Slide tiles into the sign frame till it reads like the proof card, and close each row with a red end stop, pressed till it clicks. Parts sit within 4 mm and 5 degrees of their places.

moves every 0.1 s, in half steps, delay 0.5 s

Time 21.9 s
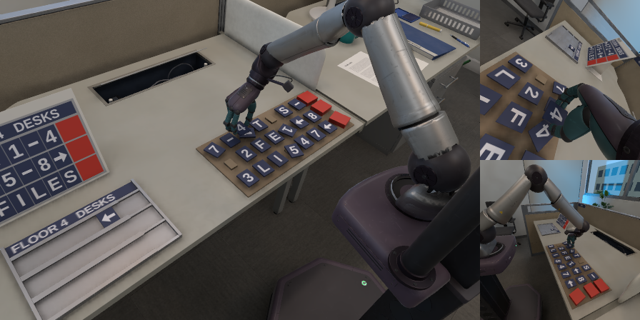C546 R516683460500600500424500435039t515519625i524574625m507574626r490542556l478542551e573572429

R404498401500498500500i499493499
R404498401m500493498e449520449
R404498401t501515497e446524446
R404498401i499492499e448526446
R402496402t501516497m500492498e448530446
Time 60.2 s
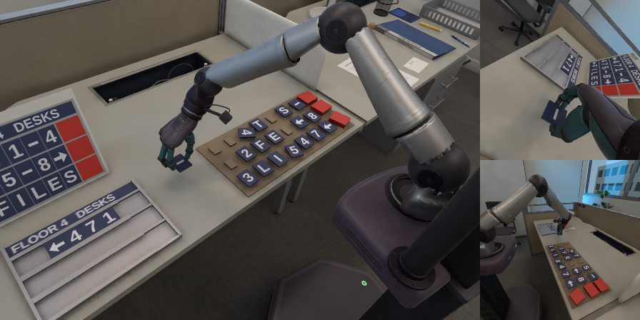C546 R473683419501600500427500432039t515519624i524573625m507574625r490543556l478542551e559579421

R453518448
R470526466t501515497
R483528480i499492498m500492498
R493524492t501516497
R499516496
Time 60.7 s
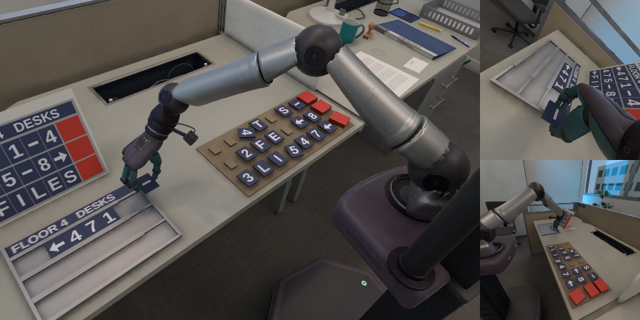C546 R454683399501600500426500432039t515519624i523574625m506574625r490543556l478542551e546586408

hold
Rt501517497
Ri500491499
R504498499
hold
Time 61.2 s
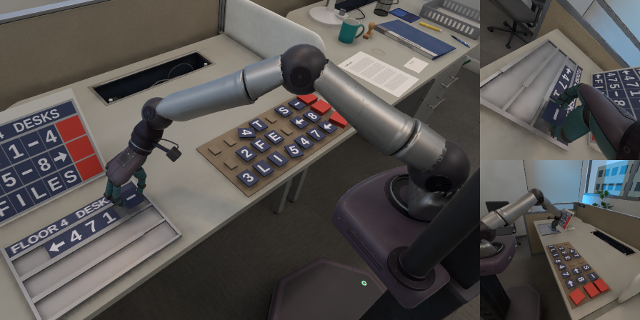C546 R446689392500600500426500433039t515519624i523573625m506574625r490543556l478542551e541593404

R504500499t500515497i499492499m500493498
R505508496t500514498i499493499
R506518494500498500500t500513498i499494499m500494499
R506522494t501512498
R504518499t501511498i499495499m500495499
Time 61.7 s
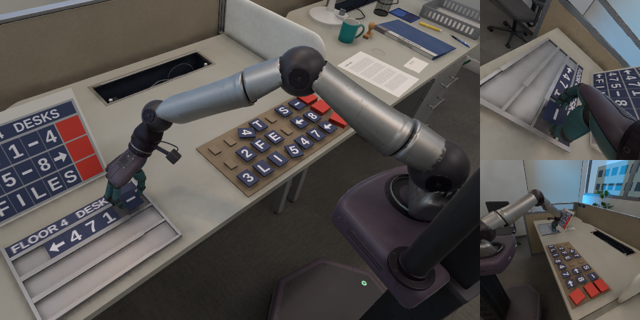C546 R446690392500600500426500432039t515519624i524573625m506574625r490543556l478542551e541594404

R501510502t501510498
R499504504i500496499
hold
R499500503t501513498i500494499m499494498
Rt501515498i499493499m499493498
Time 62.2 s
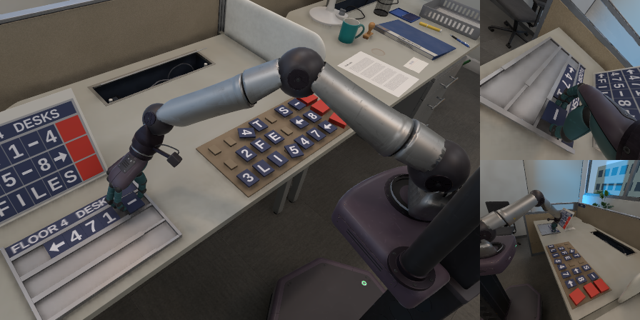C546 R447692391500600500427500432039t515519624i524573626m507574626r490543556l478542551e540595404

Rt502516497
Rm500493498
Rt501514498m500494499
Rt501513498
Rt500513498
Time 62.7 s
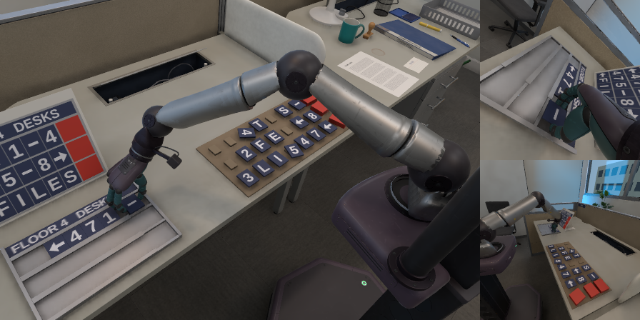C546 R447694391500600500427500432040t515519624i524573625m507574626r490543556l478542551e540597405

Rt500507499i500497499m500497499
R504498499t500501500i500501500m500500499
Rt500498500i500502500m500502500
R503496497t500496500i500504500m500504500
hold
hold
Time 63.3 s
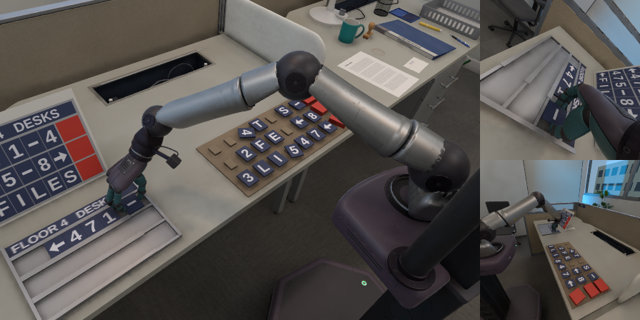C546 R446694392500600500427500432039t515519624i523573625m506573625r490543556l478542551e540597404

Rr500498504l500500502
hold
Rr500498502
Rr500500501l500499501
R501498497499500503500
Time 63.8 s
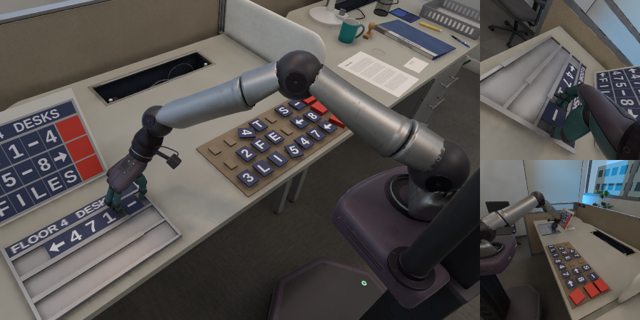C546 R446694391500600500427500432047t515516625i524578625m506578625r490543556l478542551e540597404

R497498491496500506500
R492496482491502511500r500500502l500500502
R480496471486502515500r500499503l500500503
R468494462486502515500l500500502
R458496457489500512500r500500502l501500502
R453498453t500501500r500500501
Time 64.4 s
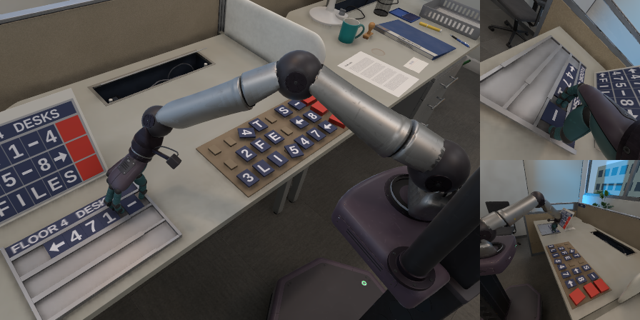C546 R446694391500600500427500432048t515515624i524578625m506578625r490541559l478541553e540597404

R459498459t500502500r500500501
R470500468l500499501
R485500482
Rt500503500
hold
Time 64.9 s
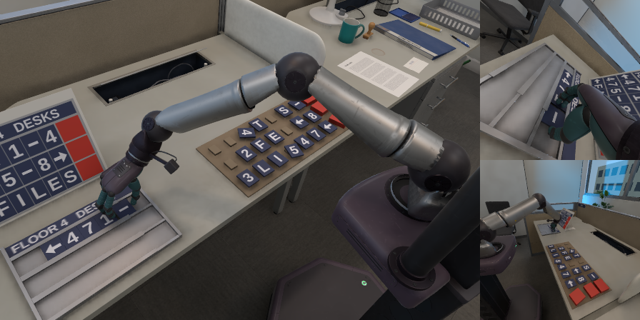C546 R441693385491599492427488433049t515514624i524578625m506578625r490541562l478540556e539600406

R502500499
hold
hold
R505488503
R509474508500502500500
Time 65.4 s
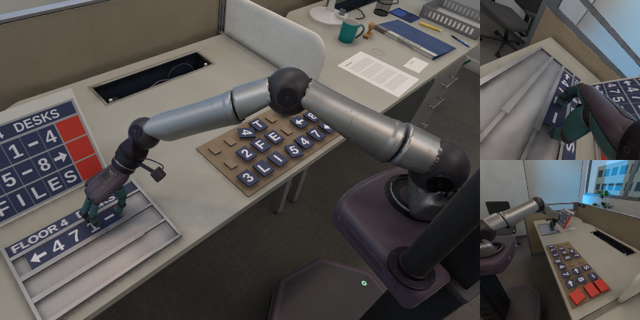C546 R435693379490599491427487433049t515514625i524578625m506578625r490541563l478540558e536605401

R523454520502512499500e518442503
R539442535501524497500t500499500r500500501l501500501e532412506
R560444554503538495500r500500502
R576456569504550492500
R589474582506560492500l500500501
R595486588505564490500r500500501
R599494593503566491500
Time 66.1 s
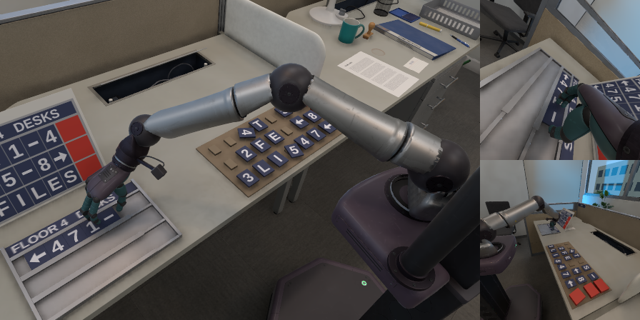C546 R435690380490599491426487434046t515517625i524578625m506578625r490541563l478539558e537601402

R599496593503566491500
R599498593503566489500
R599498593501566489500
R599498593499566492500
R599498593501568496500
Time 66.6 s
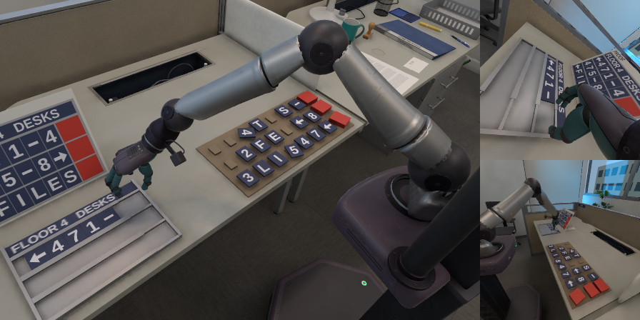C546 R451682395493600497407492464047t515516625i524578625m506578625r490541565l479539559e549579404

R601498593501568497500
R599498593502566499500
R599498593502566499500
R599500593502566499500
R598500592500566500500
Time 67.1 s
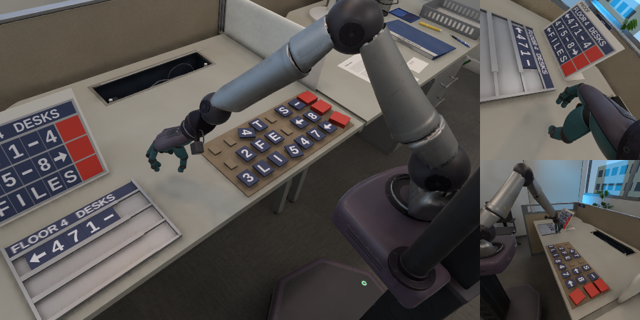C546 R471682415499600499401499512047t515516625i524578625m506578625r490541566l479539559e558566400

R599500593499566498500
R599500593499566498500e452532413
R598500592501566497500e437552405
R593498589502564499500e433566413
R587498585502560499500e432576428
